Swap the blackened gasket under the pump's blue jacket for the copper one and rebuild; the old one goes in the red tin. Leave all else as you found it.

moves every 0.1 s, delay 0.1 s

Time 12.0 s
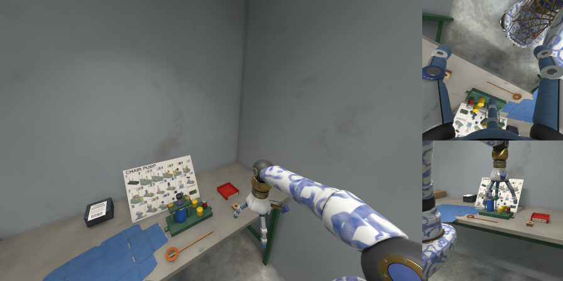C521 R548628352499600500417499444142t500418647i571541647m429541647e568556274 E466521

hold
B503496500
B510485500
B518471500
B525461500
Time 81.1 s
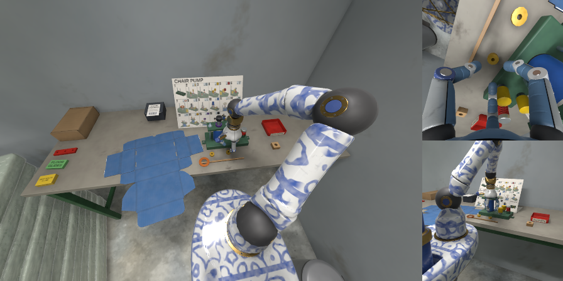C551 R529647361500600500486500599045t500469647i526515647m473516647e568544304 E490551

R495457507499482500500
R492458511499480500500
R491465513500480500500
R490471514500481500500
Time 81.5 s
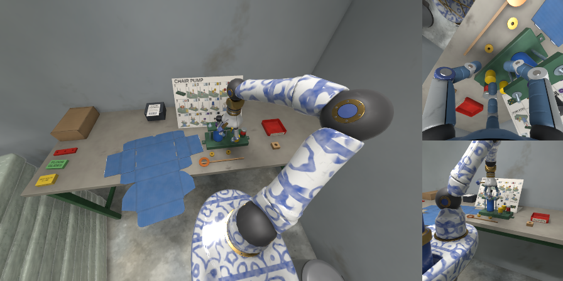C551 R526629365500600500460500592045t500469647i526515647m473516647e569542299 E490551

R488473517499481500500
R487473520500481500500
R485472521500481500500
R485472521500481500500
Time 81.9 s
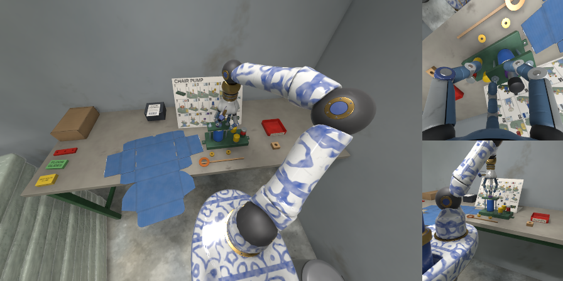C551 R521617372500600500436500577045t500469647i526515647m473516647e568545305 E490551

R486477519500482500500
R489483516500483500500
R493490511501486500500
R495495508501490500500
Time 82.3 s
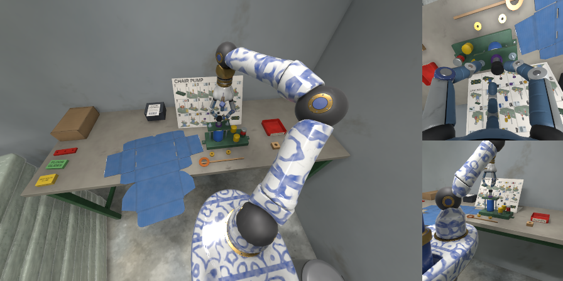C551 R516608380500600499418500558045t500469647i526515647m473516647e565549314 E490551

R496499506500492500500
R496504506500493500500
R497511505500491500500
R498519503501490499500
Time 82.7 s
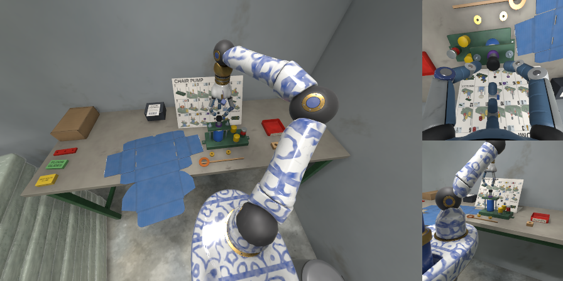C551 R514609383500600500412500547045t500469647i526515647m473516647e563551318 E490551

R499528502501493500500
R500532501
R500526500
R500517500500500500500
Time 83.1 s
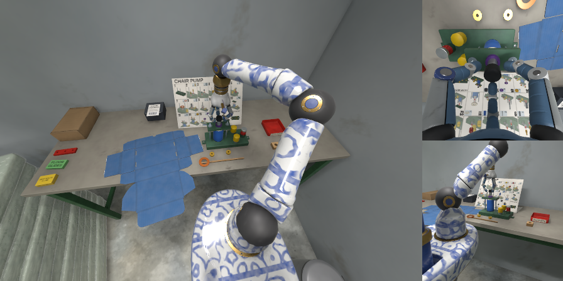C551 R514621383500600500408500539045t500469647i526515647m473516647e566555320 E490551

R500512500
R500511500
R500506500
hold
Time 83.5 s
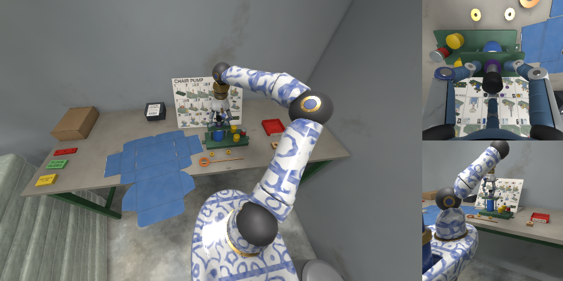C551 R514626383500600500408500539045t500469647i526515647m473516647e567556322 E490551

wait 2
Rt500503500i498499500m503498500
Rt500505500i496498500m505497500
Rt500505500
Rt500505500i496498500m505497500
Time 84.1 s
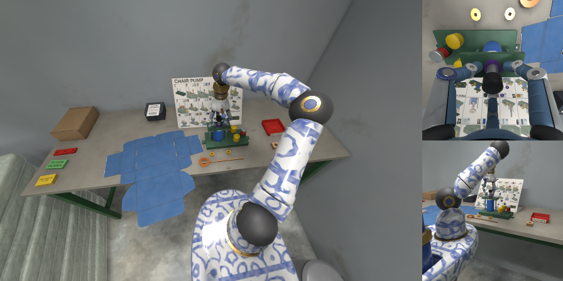C551 R514626383500600500408500539039t500473647i524514647m476514647e567556322 E490551

Rt500505500i496498500m505497500
Rt500505500i496498500m505497500
Rt500505500i496497500m505497500
Rt500505500i496497500m505497500
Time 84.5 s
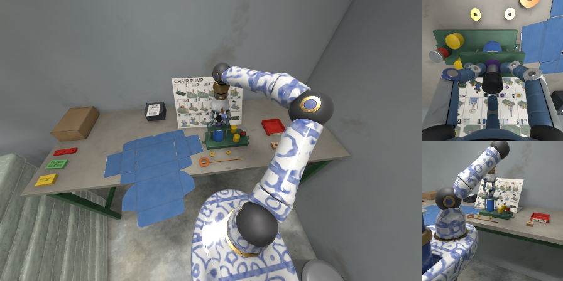C551 R514626383500600500408500539027t500479647i520512647m482511647e567556322 E490551

Rt500505500i496497500m505497500
Rt500505500i496498500m505497500
Rt500499500i495498500m501499500
Rt500502499i498499499m503498498
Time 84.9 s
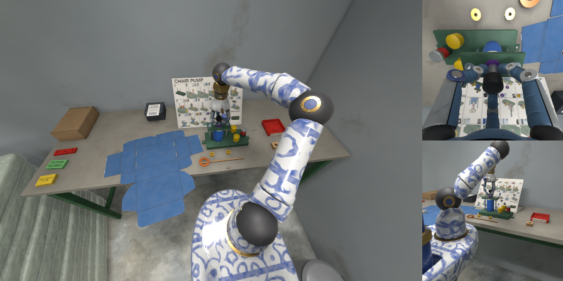C551 R514626383500600500408500539019t500483647i516509647m485509648e567556322 E490551

Rt500510495i489494494m513492493
Rt500518491i481489488m522488486
Rm520488488
Rt500516492
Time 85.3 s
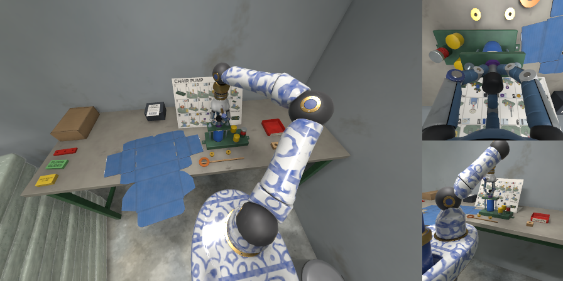C551 R514626383500600500408500539016t500484646i514508646m487508647e567556322 E490551

Rm519488488
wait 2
R500489500
R500478500
R500474499t500516492i481489488m520487487
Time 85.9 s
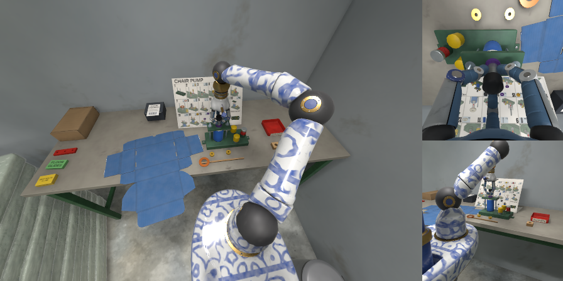C551 R514623383500600500408500539016t500484646i514508646m487508647e567556321 E490551

R500475499t500518491i479488486m523486485
R500476500t500520489i476486484m525485482
R500476500t500521489i475486483m526484481
R500472499
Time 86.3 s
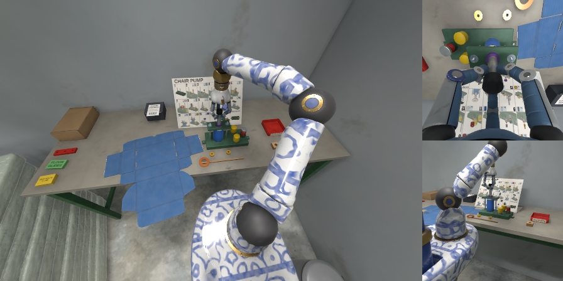C551 R514614383500600500408500539016t500484646i514508646m487508647e565553319 E490551

R500464498
R499453499
R500447499
R504451497
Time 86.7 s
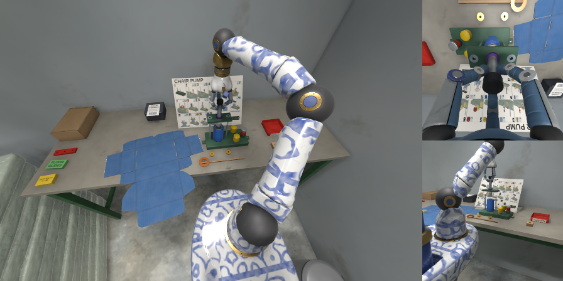C551 R514598383500600500408500539015t500484646i514508646m487508647e561551318 E490551

R508461494
R515479490
R521498487
R528517484
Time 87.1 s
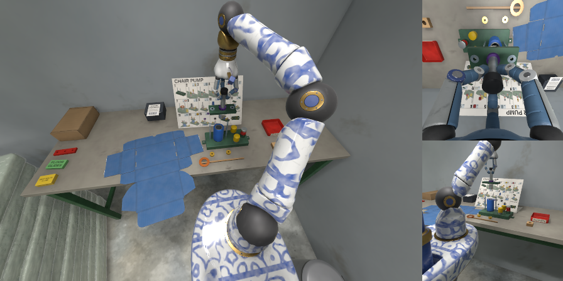C551 R518586380499600500408499539015t500484646i514508646m487508647e559547315 E490551

R533531481
R534537480
R534536480
R534535480
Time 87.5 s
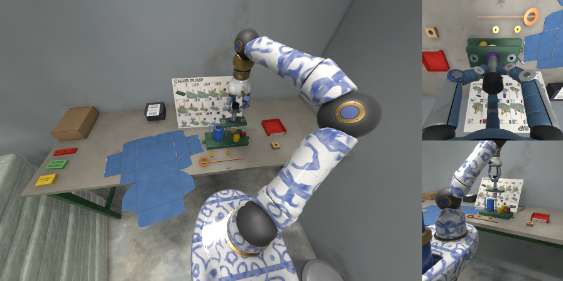C551 R532601373500600500408499539015t500484646i514508646m487508647e572546304 E490551

R535535480499500499500
R534535480
R531536482
R523539487
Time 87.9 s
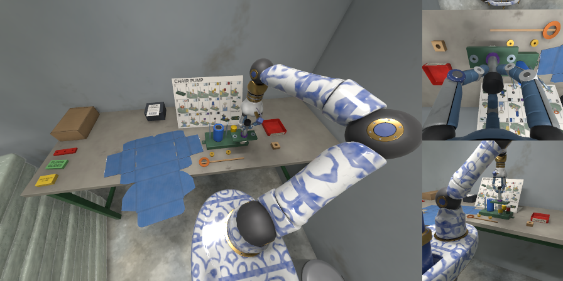C551 R547618364500600500408500539015t500484646i514508646m487508647e584549294 E490551

R514539492500500500500
R505529496
R501516498
R500507499
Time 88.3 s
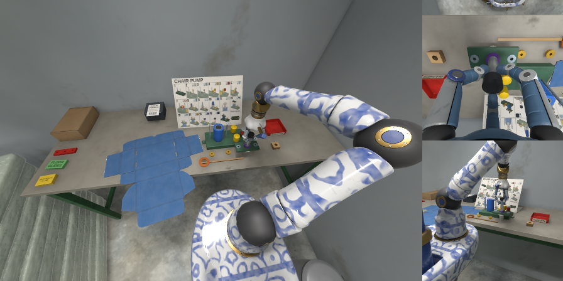C551 R552634361500600500408500539015t500484646i514508646m487508647e590553291 E490551

R500503500
R500502500
R500502500
hold
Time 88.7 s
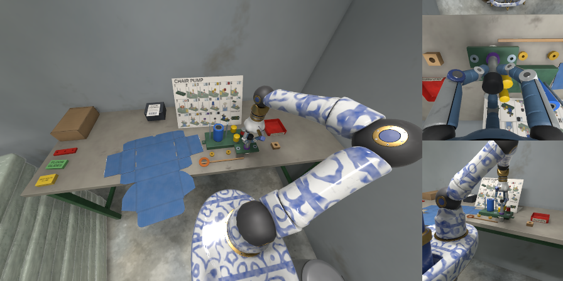C551 R552636361500600500408500539015t500484646i514508646m487508647e590554292 E490551

hold
R500497500
hold
Rt500521488m525483481
hold
R500500500t500518490i478488486m522485485
Rt500508496i490495495m510493495
Rt500499500i501500500m500501500
Rt500499500m499501500
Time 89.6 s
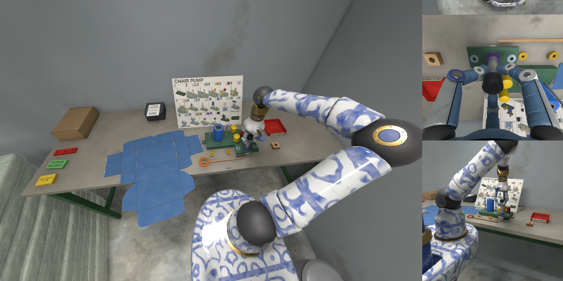C551 R552636361500600500408500539016t500484646i514508646m487508647e590554293 E490551

Rt500499500i501501500m499501500
Rt500498500i501501500m498501500
Rt500496500i503502500m496502500
Rt500490500i509506500m491505500
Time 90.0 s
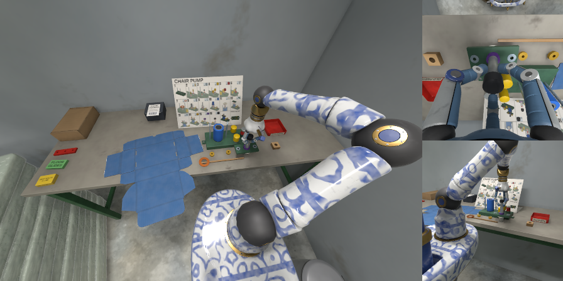C551 R552636361500600500408500539021t500482647i517509647m485509647e590553292 E490551

Rt500489500i511507500m489505500
R500500500i507505500
Ri503502500
hold
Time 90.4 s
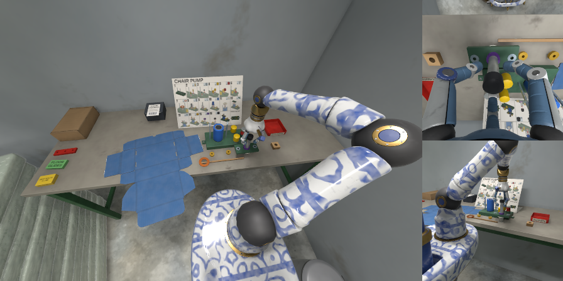C551 R552636361500600500408500539043t500471647i526515647m475514647e590553292 E490551

hold
hold
R500491500t500496500i503502500m497502500
R500481499t500490500i508504500m492505500
R500468499t500486500i512507500m488507500
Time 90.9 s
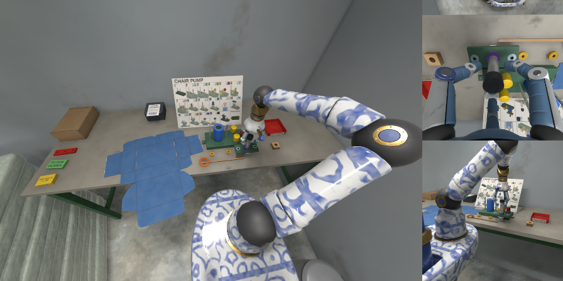C551 R552635361500600500408500539046t500469647i527516647m473515647e590553292 E490551

R499459500
R495459502
R489465505
R480477512t500499500
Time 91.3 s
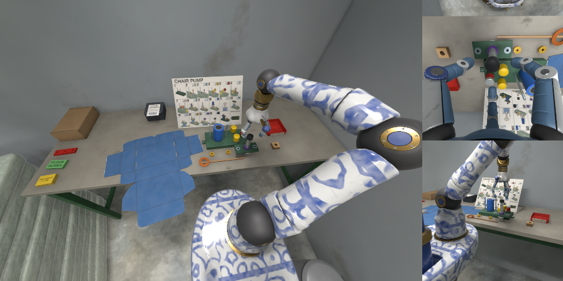C551 R551620361500600500408500539072t500456647i538522647m462522647e587549289 E490551

R471489517
R463497521e483501532
R458501523
R456503525
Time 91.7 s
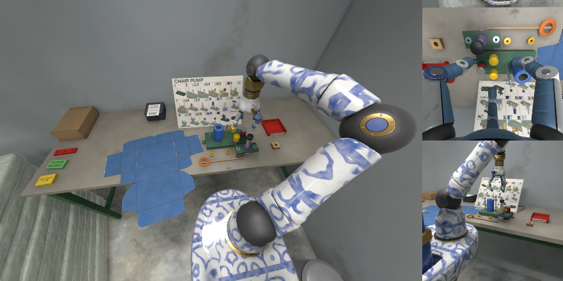C551 R540613368500600500408501539074t500455647i539522647m461522647e580547298 E490551

R456504525501500501500
R460507523
R466512520
R475522514
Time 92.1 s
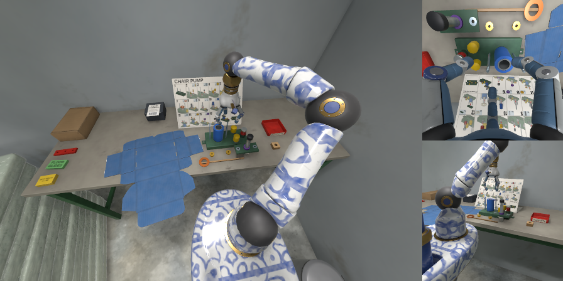C551 R521616378500600499408500539074t500455647i539523647m461522647e569551313 E490551

R485531509
R494536504
R498538501
R500530500
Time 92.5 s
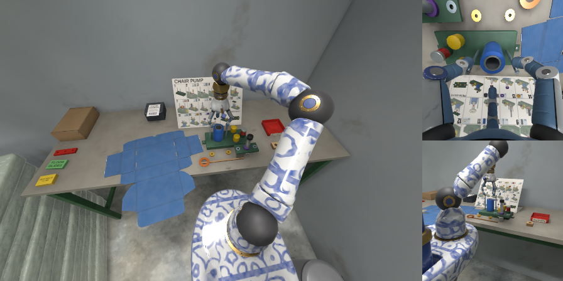C551 R514628383500600500408501539074t500455647i539523647m461522647e566556321 E490551

R501519500
R500513500
R500511500
R500506500
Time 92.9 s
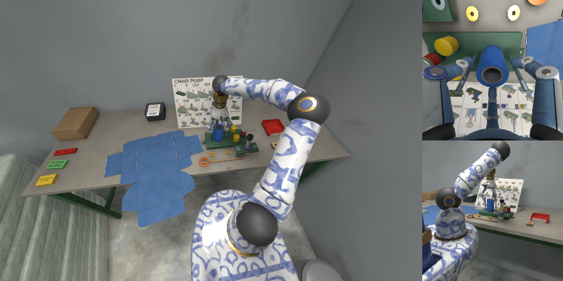C551 R514638383500600500408500539074t500455647i539523647m461522647e567559324 E490551

hold
hold
hold
Rt500503500i498499500m503499500
Rt500505500i496497500m505497500
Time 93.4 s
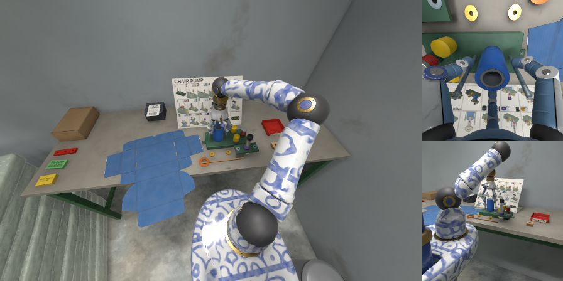C551 R514640383500600500408500539074t500455647i539523647m461522647e567559324 E490551

R500500500t500505500
Rt500505500i496497500m505497500
Rt500505500i495498500m505497500
Rt500506500i495498500m505497500
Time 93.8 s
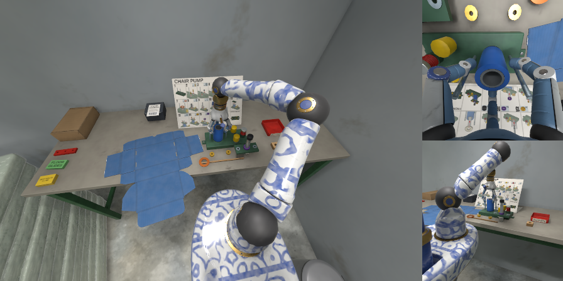C551 R514640383500600500408500539062t500461647i535520647m466519647e567559324 E490551

Rt500506500i495498500m506497500
Rt500502500i495497500m501499500
Rt500500499i499499500m501500499
Rt500507498i492495498m510494497
Rt500515496i485491494m518489493
Rt500519494i479488491m524486490
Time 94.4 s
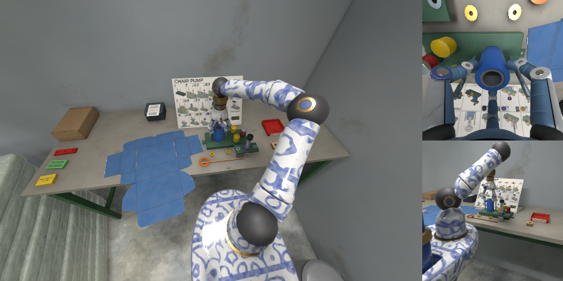C551 R514640383500600500408500539054t500465647i530517647m470518647e567559324 E490551

Ri479488491
Rm522486491
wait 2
R500496500
R500491500
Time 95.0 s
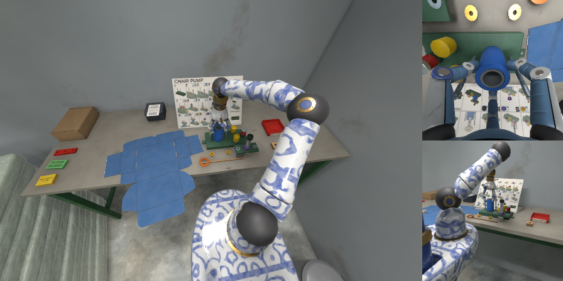C551 R514640383500600500408500539052t500466646i529517646m471518647e567559324 E490551

R500481500
R500471500
R500461499
R500453499
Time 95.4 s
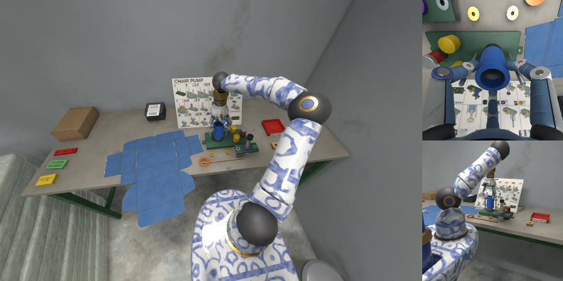C551 R514632383500600500408500539052t500466646i529517646m471518647e567557322 E490551

R500449499
R501449499
R506453497
R513460495m521485491
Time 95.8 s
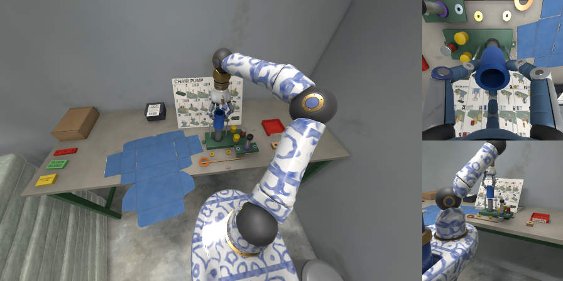C551 R514611383500600500408500539052t500466646i529517646m471518647e564551318 E490551

R527475491
R538489486
R547500483
R552506481
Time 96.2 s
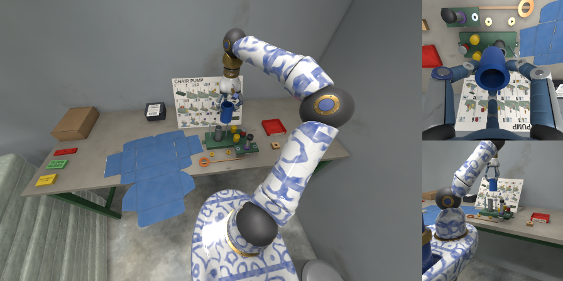C551 R524599379500600501408499539052t500466646i529517646m471517647e567547310 E490551

R553509481
R553509481
R552509481499500499500
R553509480
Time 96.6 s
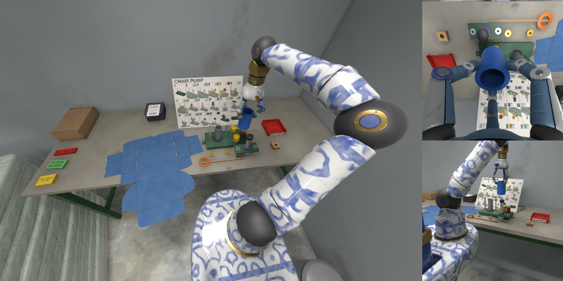C551 R547603371499600501408499539052t500466646i529517646m471517647e580547296 E490551

R553510481
R551512482
R547522483
R541532485e521516481
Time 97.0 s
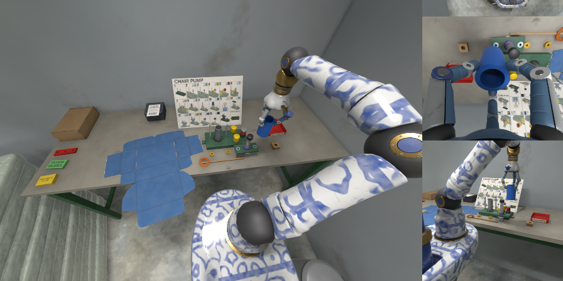C551 R569608362499600500408499539052t500466646i529517646m471517647e589549283 E490551

R528542490e520518490
R516550495
R507553498
R502550499
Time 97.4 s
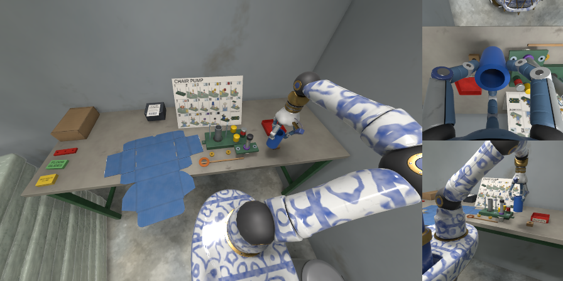C551 R582625358499600500408500539052t500466646i529517646m470517647e598557278 E490551

R500541500
R500530500
R500519500
R500511500
